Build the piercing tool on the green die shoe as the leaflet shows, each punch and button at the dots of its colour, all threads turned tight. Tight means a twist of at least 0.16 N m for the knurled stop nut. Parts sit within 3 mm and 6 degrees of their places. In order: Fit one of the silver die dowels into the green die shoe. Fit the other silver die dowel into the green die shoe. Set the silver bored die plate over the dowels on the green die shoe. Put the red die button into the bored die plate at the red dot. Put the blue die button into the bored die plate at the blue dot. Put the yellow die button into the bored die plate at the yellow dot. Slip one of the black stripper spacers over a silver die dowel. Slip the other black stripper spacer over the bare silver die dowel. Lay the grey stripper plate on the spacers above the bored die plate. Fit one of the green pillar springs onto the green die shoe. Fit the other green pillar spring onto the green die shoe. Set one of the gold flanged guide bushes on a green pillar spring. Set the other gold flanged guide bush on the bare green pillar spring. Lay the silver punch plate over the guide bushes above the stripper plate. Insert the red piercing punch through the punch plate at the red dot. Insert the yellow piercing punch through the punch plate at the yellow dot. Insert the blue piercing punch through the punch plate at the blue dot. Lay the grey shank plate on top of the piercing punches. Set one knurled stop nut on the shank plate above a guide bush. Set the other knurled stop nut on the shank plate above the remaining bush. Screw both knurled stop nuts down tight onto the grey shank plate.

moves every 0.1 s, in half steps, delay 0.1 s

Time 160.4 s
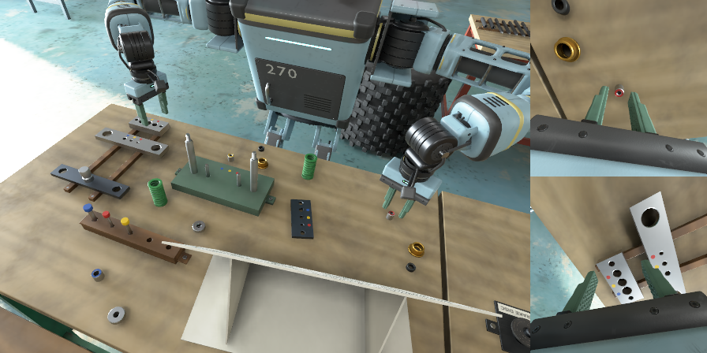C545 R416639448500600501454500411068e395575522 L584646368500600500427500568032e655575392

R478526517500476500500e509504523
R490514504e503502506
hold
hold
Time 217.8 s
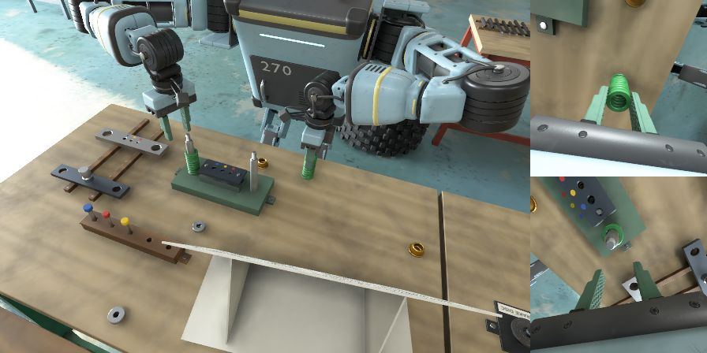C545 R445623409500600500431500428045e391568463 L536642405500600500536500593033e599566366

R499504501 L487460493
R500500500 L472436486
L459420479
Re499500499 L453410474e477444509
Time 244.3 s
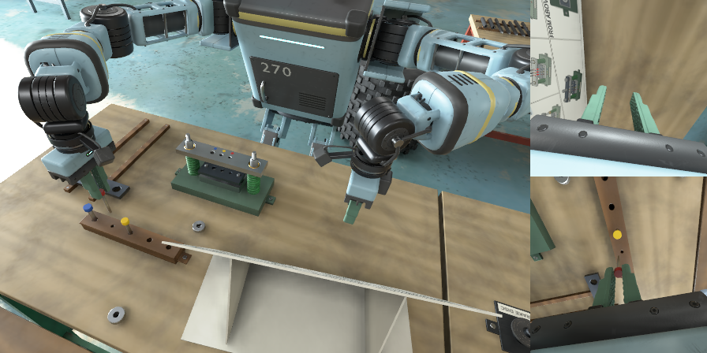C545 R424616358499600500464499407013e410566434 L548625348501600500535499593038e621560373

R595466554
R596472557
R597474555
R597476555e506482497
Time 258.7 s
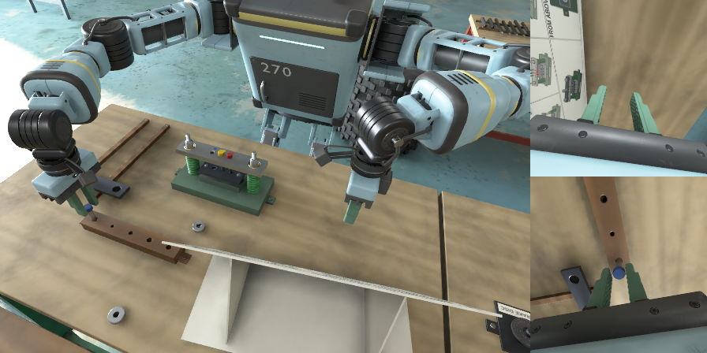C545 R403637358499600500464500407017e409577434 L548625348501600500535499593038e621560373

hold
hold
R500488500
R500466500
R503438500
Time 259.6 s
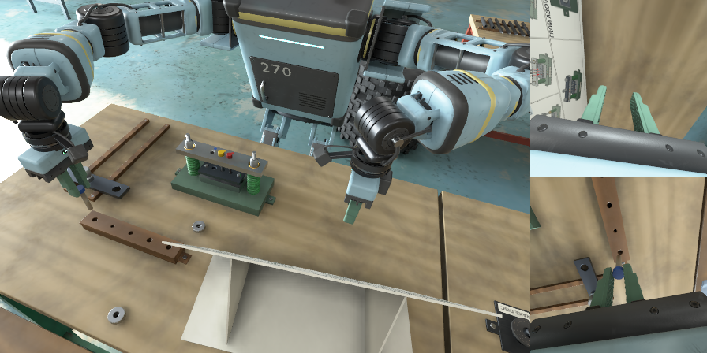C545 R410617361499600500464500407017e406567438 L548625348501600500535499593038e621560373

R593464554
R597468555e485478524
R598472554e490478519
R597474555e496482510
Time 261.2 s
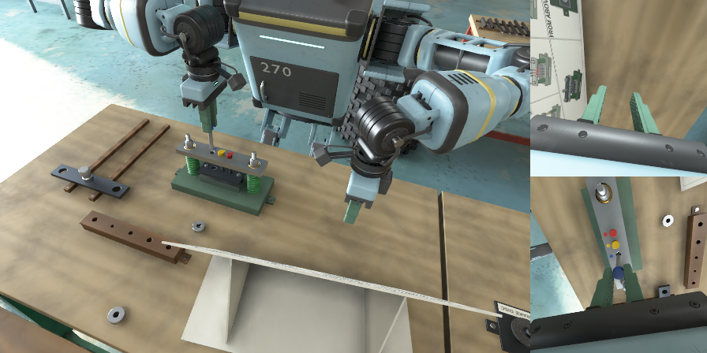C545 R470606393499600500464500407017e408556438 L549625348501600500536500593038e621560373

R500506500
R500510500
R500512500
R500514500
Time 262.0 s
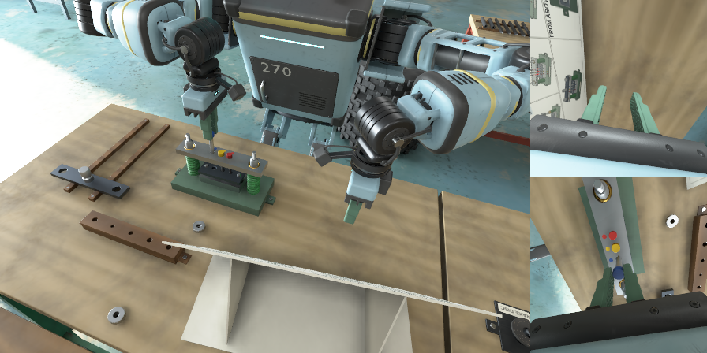C545 R470614393499600501464501407017e408561437 L549625348501600500535499593038e621560373

R501548501
R500538500
R500526500500500497500
R500518500
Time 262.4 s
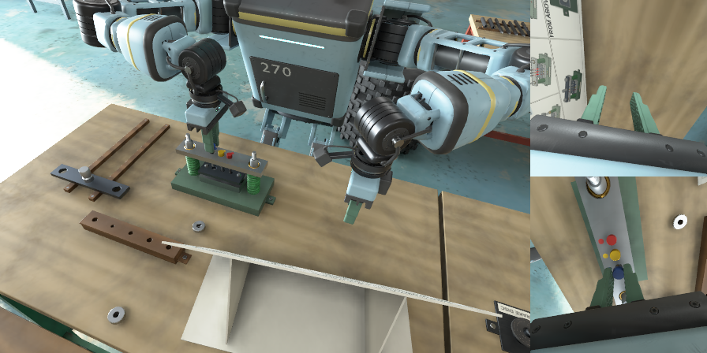C545 R470623393500600501464501407017e407565437 L549625348501600500535499593038e621560373

R501516501
hold
R501502501
hold
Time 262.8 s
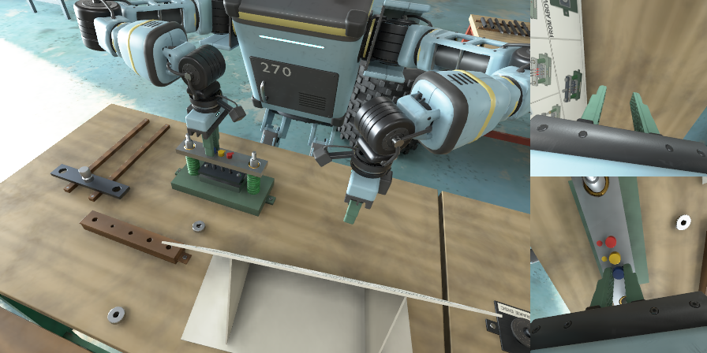C545 R470624393499600501464500407017e407567437 L548625348501600500535499593038e621560373

hold
R501500501500500500512
hold
R500500500
hold
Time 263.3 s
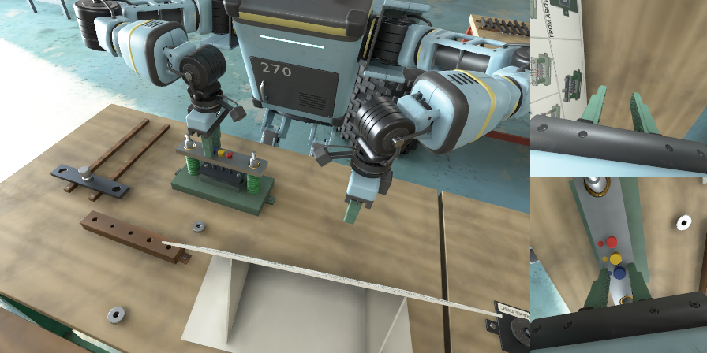C545 R470624393499600501464500407029e407567437 L549625348501600500535499593038e621560373

R499488499e503486500
R499466499
R480452486
R449456467
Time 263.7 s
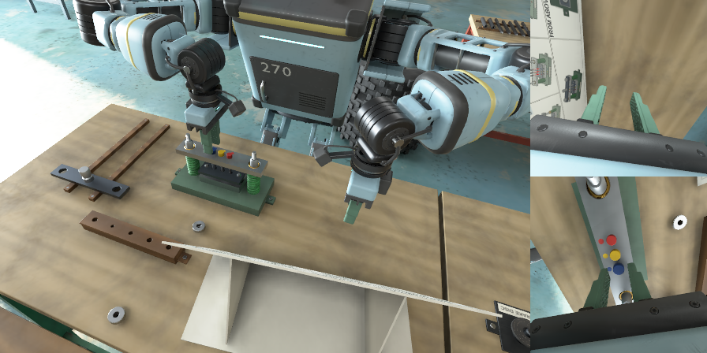C545 R467617391499600501464500407029e407563438 L549625348501600500535500593038e621560373

R420470453499500501527
R402490446
R395506453e478508526
R388518469e474512533
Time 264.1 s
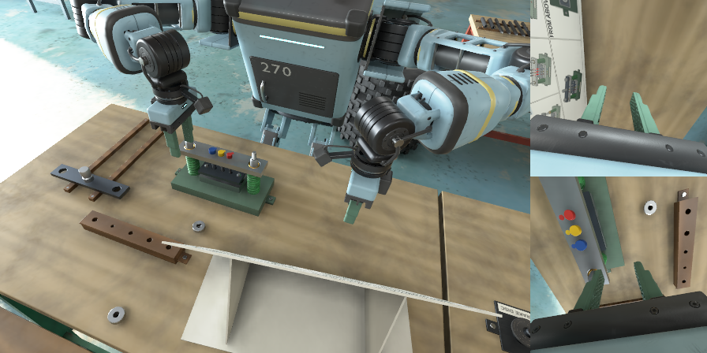C545 R448615382499600501464500407056e402563443 L548625348501600500536500593038e621560373

R385524489e467514546
R384528504
R389540517
R390538518
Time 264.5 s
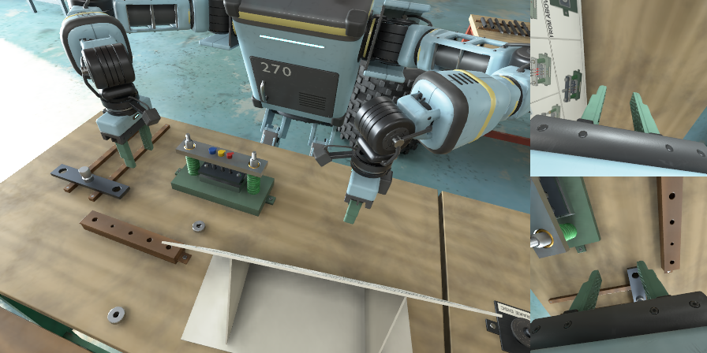C545 R423621383500600501464500407056e395568454 L548625348501600500535499593038e621560373

R390536518
R389536520e479514544
R390536521e484508540
R394536520
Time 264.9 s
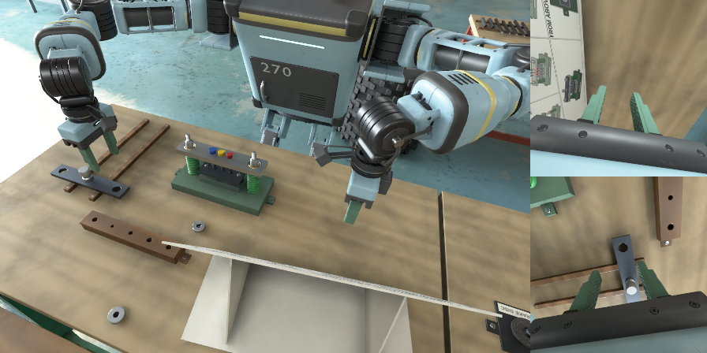C545 R397630389500600501464501407056e390571464 L549625348501600500535500593038e621560373

R413536515
R445538511
R475526503
R492512500
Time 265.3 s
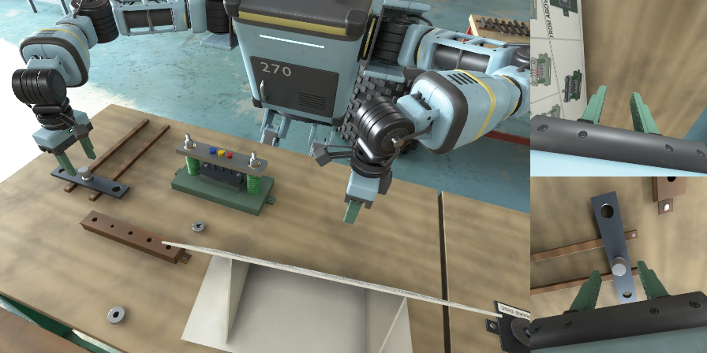C545 R386637391500600501464501407056e389575467 L548625348501600500535499593038e621560373

hold
R501500501
hold
R500508500
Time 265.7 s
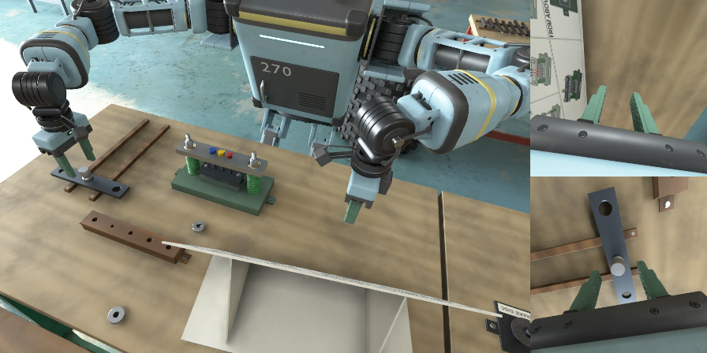C545 R386637391500600500464500407056e389575467 L549625348501600500535499593038e621560373

R501524501
R501538501
R501546501
R501546501
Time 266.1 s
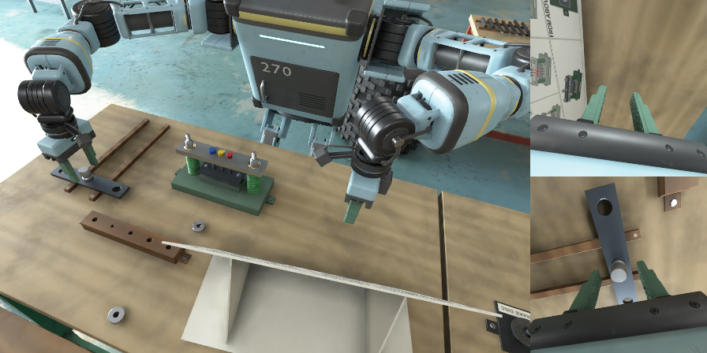C545 R386646391499600501464500407056e389578467 L549625348501600500535499593038e621560373

R501540501
R500526500
R501510499
R500502500500502500474
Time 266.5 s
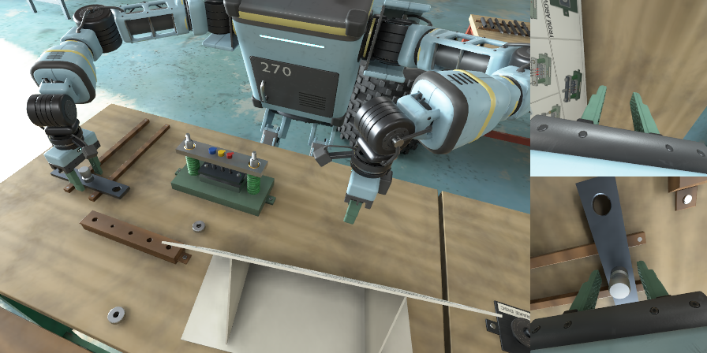C545 R386650391499600501464500407056e390580466 L549625348501600500536499593038e621560373

R500500500
hold
hold
hold
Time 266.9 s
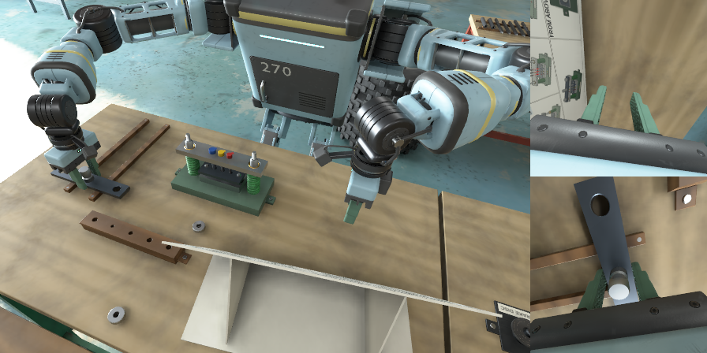C545 R386650391499600500463500407040e390580466 L549625348501600500535499593038e621560373

hold
R507490501
R518472501e497482506
R542446499e497472503
R571426499e499468501
R592414500
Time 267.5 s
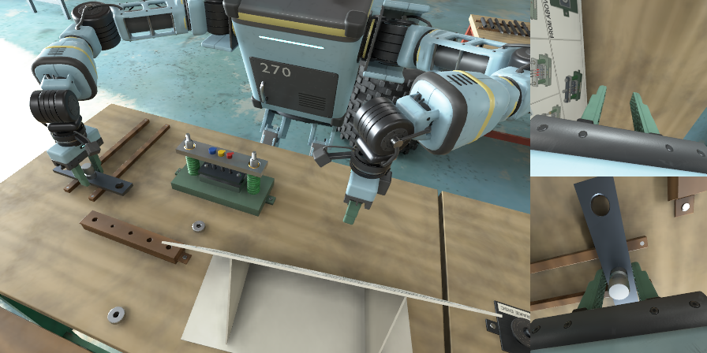C545 R395642391499600501463500407040e389576467 L548625348501600500535499593038e621560373

R596412502
R596416502
R599422501
R605426501500498500500e515468467
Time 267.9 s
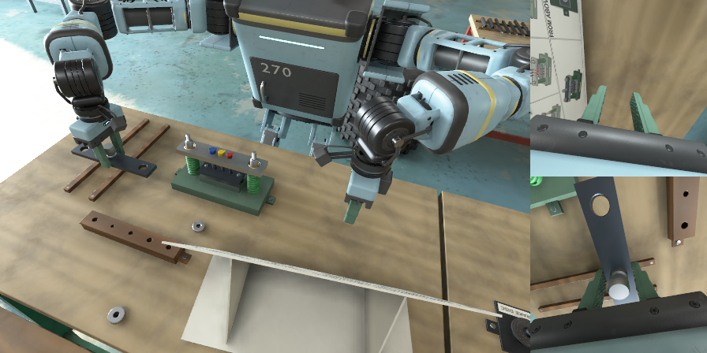C545 R413627391499600501463500407040e390570463 L548625348501600500535499593038e621560373

R608432501e522462457
R613442501e525464454
R615456503e532474444
R617466503e536476443
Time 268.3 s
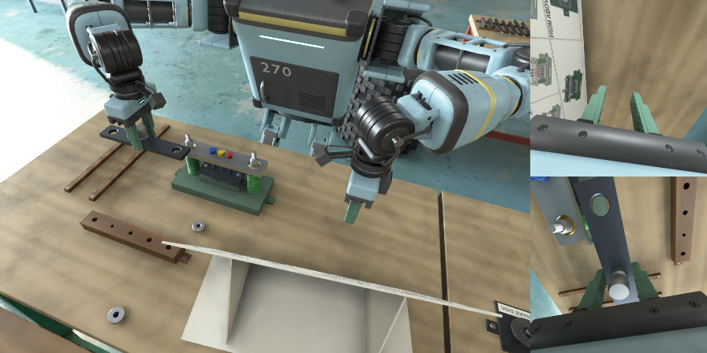C545 R437614391499600500464500407040e396563453 L548625348501600500535499593038e621560373

R622474501e544476434
R623478503e551478433
R619488504e557484433
R599490501e552486444
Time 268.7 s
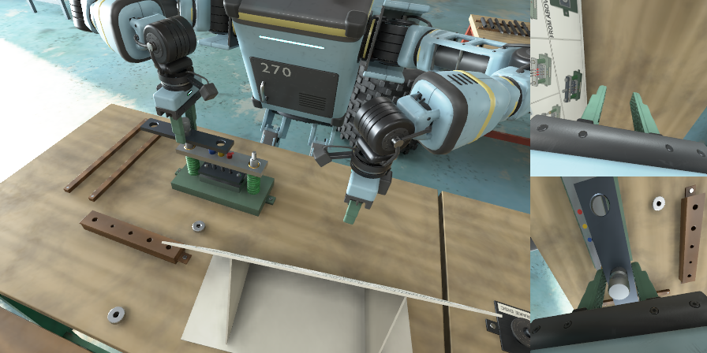C545 R463610391498600500464500407040e407559439 L549625348501600500535499593038e621560373

R565506502e535498464
R533514501501500499500e520502480
hold
R500498500
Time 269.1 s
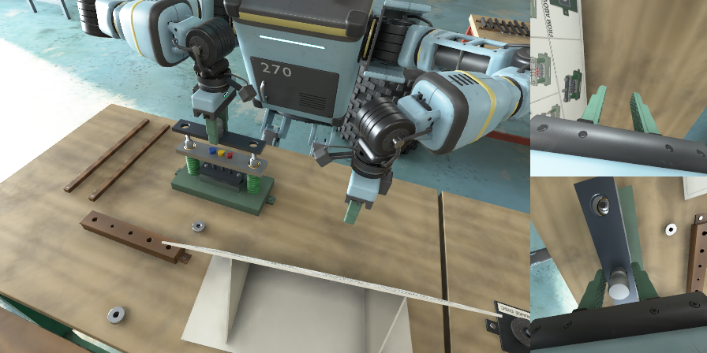C545 R475612391499600501464500407040e412559433 L548625348501600500535499593038e621560373

hold
hold
R500498500499500499500
R500502500
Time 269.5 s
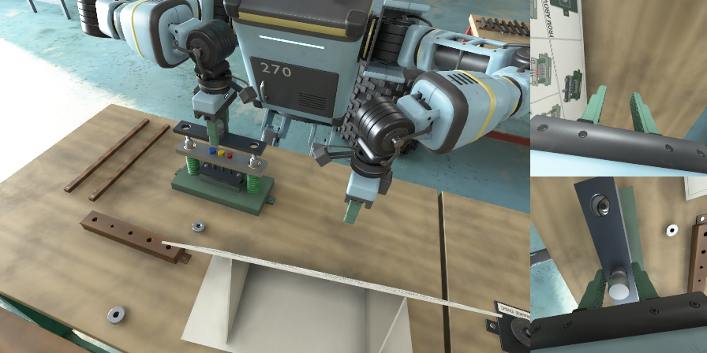C545 R475612391499600500464500407040e412559434 L549625348501600500535499593038e621560373

R501508501499502499500
R501516501
R501524501
R500530500
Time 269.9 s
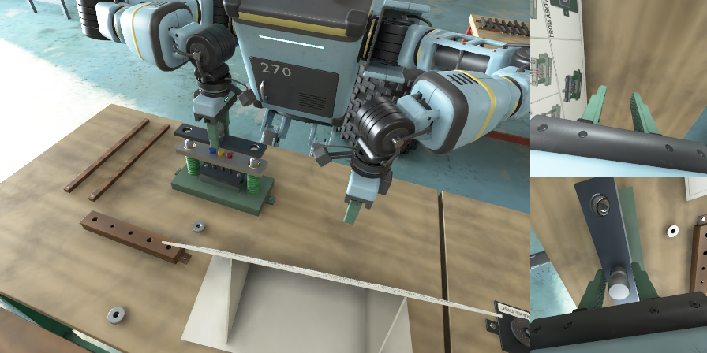C545 R475615391500600500463499407040e411561433 L549625348501600500535499593038e621560373

R500526500
R500518500
R501508501
hold
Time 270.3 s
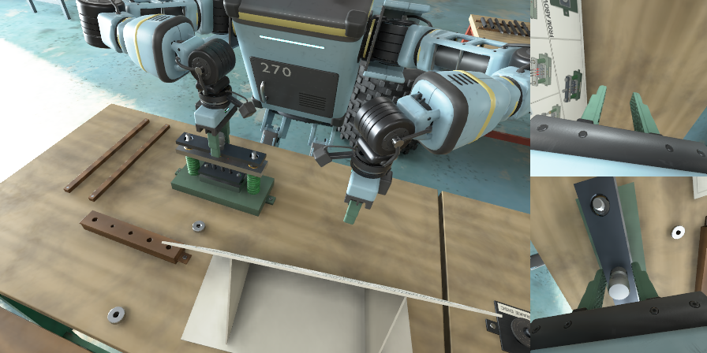C545 R475621391500600500463500407040e411564433 L548625348501600500535499593038e621560373

hold
hold
R500500500500500500511
hold
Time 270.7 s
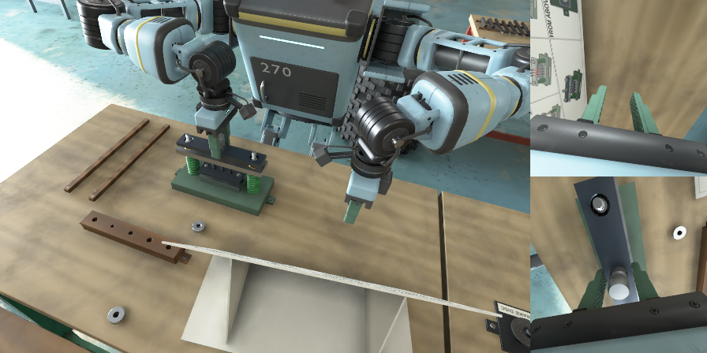C545 R475621391500600499463499407051e411564433 L549625348501600500535500593038e621560373

hold
hold
R500490500
R500470500
R499442499
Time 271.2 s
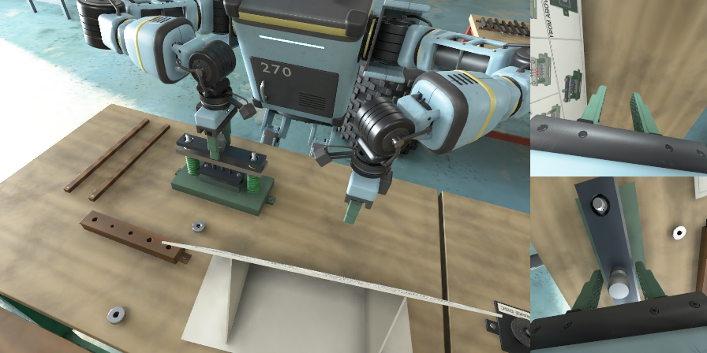C545 R475620391500600500463499407051e411563433 L549625348501600500535499593038e621560373

R497418494e507454504
R491422472500500500495
R479452435501500501500
R472496411
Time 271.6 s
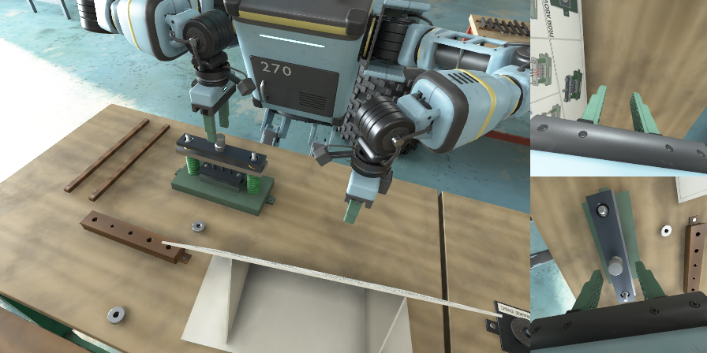C545 R474604387500600499463499407046e414556432 L549625348501600500535500593038e621559373

R472532408
R475566423e524530473
R481588439
R485600452499498501500
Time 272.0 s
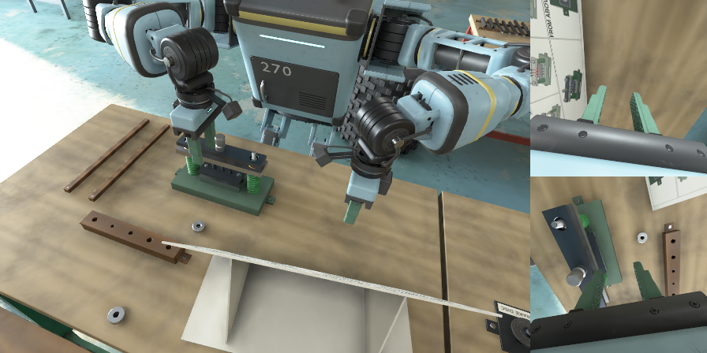C545 R467615368499600501463501407046e419562427 L549625348501600500536499593038e621560373

R488604455
R487604456
R488596458
R490582468e521540487
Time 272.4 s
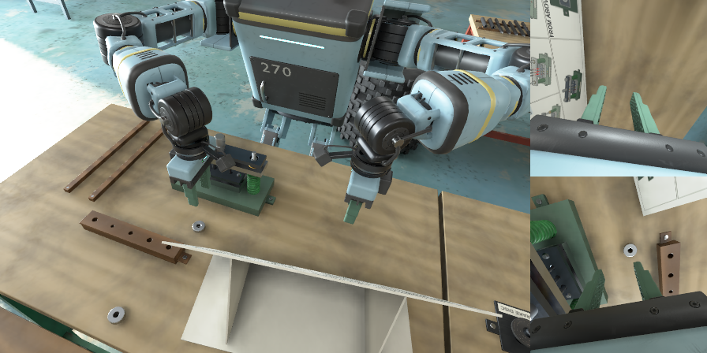C545 R465634360499600501464501407046e423575422 L549625348501600500535500593038e621560373

R496562482e515526490
R497538492
hold
hold
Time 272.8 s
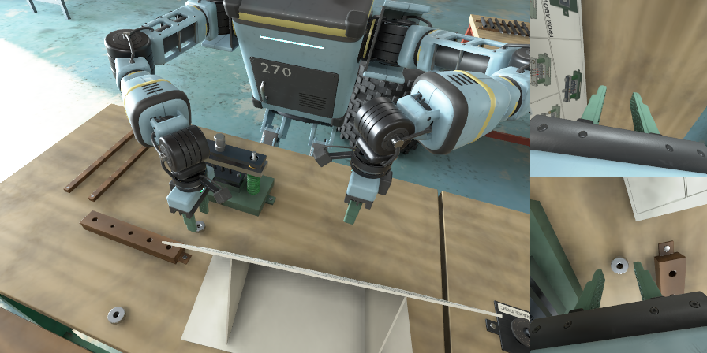C545 R463646356499600501464500407046e426579421 L549625348501600500535499593038e621560373

hold
hold
R500512500
R497524500
R497530500
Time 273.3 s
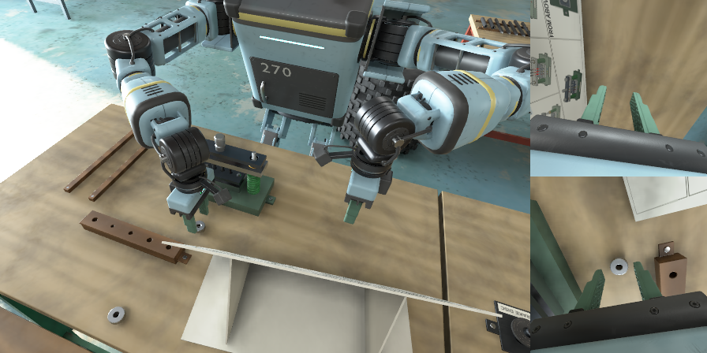C545 R463648356498600500464500407046e426580421 L549625348501600500535500593038e621560373

R499524499
R500516500
hold
R500500500
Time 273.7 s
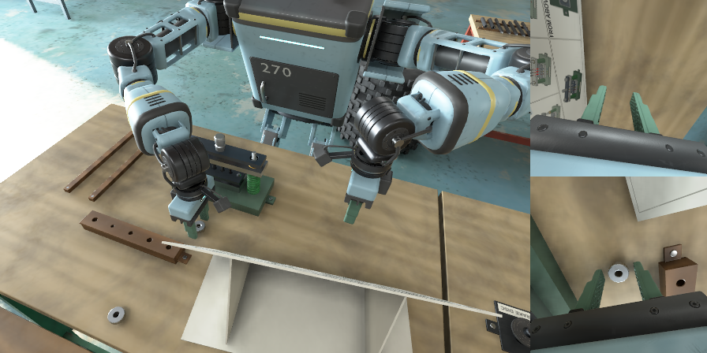C545 R463652356498600500464500407046e426582421 L549625348501600500535499593038e621560373

R500500500500500500474
hold
hold
hold
